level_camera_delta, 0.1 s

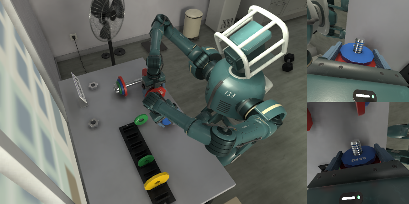R 6 802 764, 0 100 1, 90 0 44, 94. L 90 802 591, 45 87 22, -78 50 -38, 93. Base. Camera 1732, 0 75 66, 100 -1 0

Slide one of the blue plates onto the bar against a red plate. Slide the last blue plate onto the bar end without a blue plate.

R501500499500500501513 L499500502500500500513 B500500500
